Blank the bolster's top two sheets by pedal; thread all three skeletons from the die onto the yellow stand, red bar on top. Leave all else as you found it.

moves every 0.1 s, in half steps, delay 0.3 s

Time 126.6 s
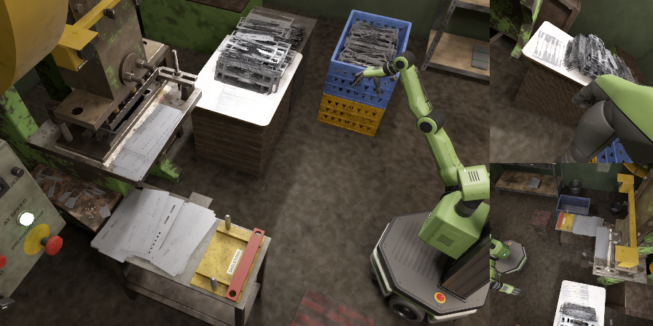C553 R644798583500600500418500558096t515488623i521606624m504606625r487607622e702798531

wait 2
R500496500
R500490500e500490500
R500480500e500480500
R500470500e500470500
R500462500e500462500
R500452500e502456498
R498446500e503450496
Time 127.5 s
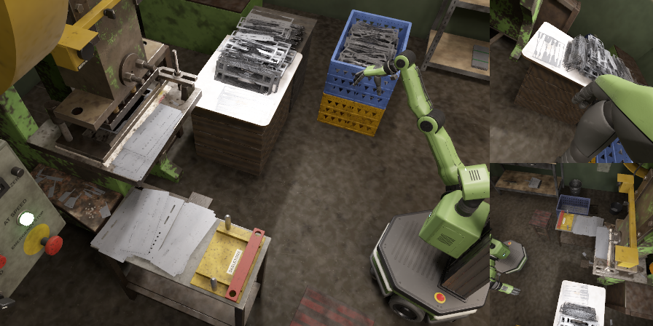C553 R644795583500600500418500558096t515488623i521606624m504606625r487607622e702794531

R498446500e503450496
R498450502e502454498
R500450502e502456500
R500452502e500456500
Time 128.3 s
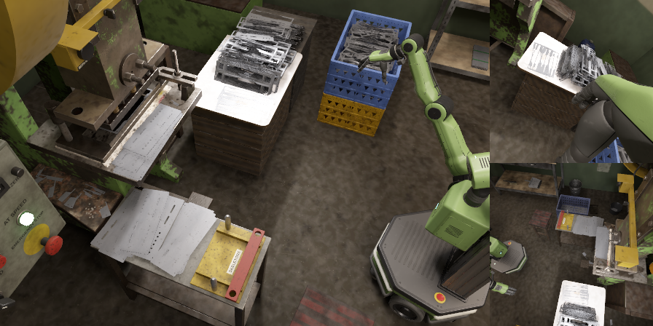C553 R644776583499600501418499558096t515488623i521606624m504606625r487607622e702776531

R498452502e500454500
R500450502e502454498
R500450502e502454498
R498452502e500456500
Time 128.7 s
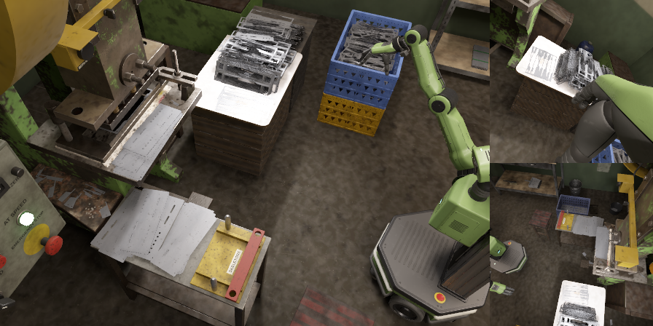C553 R644766583499600501418499558096t515488623i521606624m504606625r487607622e702766531

R498452502e500456500
R498452502e500454500
R500452502e500456500
R498452502e500456500
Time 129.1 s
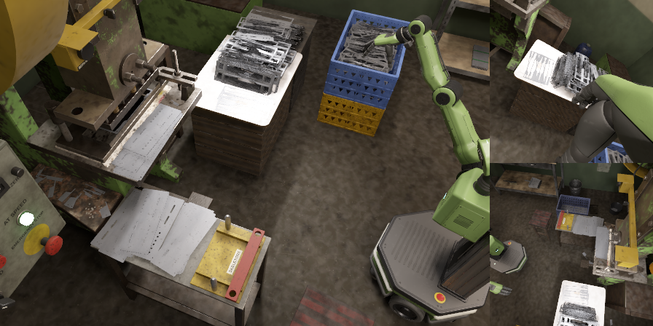C553 R644756583499600501418499558096t515488623i521606624m504606625r487607622e702756531

R498452502e500454498
R498452500e500454498
R498456500e500456500
R498464502e497462504
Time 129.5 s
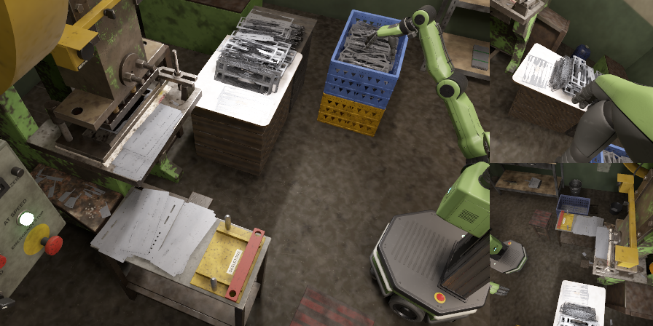C553 R644746583499600501418499558096t515488623i521606624m504606625r487607622e702746531

R500474502e497472504
R500484502e500484502
hold
hold
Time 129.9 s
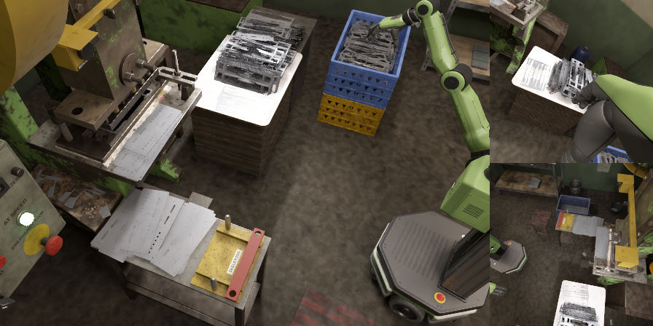C553 R644737583500600500418500558096t515488623i521606624m504606625r487607622e702737531

hold
hold
hold
B503500500
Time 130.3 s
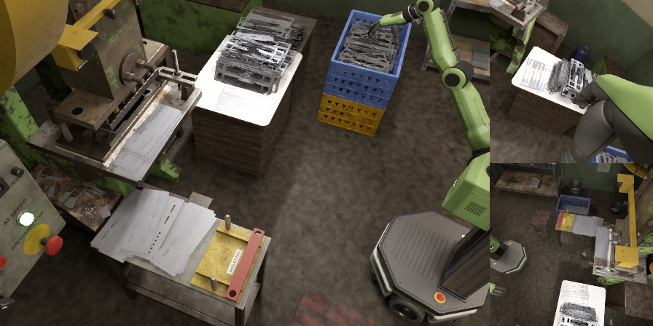C553 R644735583500600500418500558096t515488623i521606624m504606625r487607622e701735531

B511500501
B522500503
B533500505
B542500506
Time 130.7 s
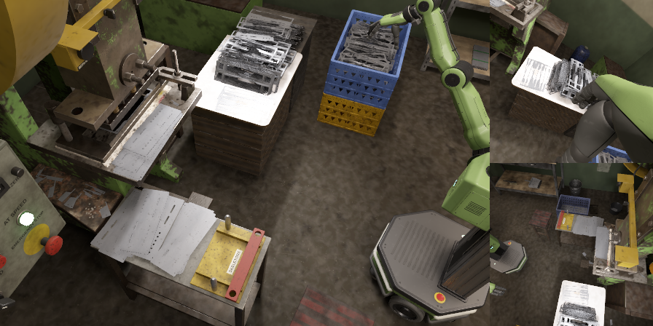C553 R644735583500600500418500558096t515488623i521606624m504606625r487607622e700735532

B550500507
B556500508
B562501509
B566501509
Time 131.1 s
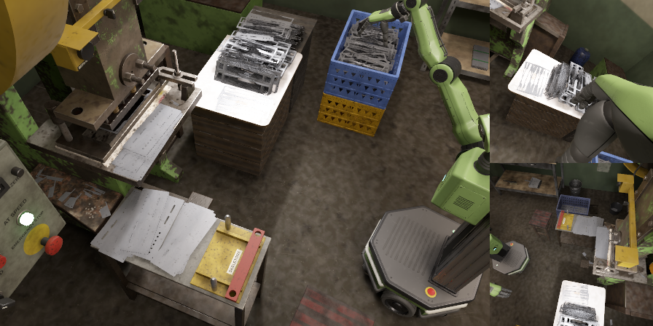C553 R632735590500600500418500557096t515488623i521606624m504606625r487607622e690735539

B568501508
B568500507
B566500507
B563500508
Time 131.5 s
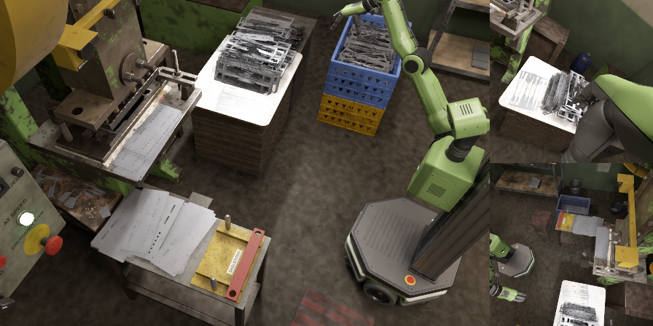C553 R606735602500600500416500555096t515488623i521606624m504606625r487607622e665735553

B558501509
B553501508
B545500505
R502498498 B536500503
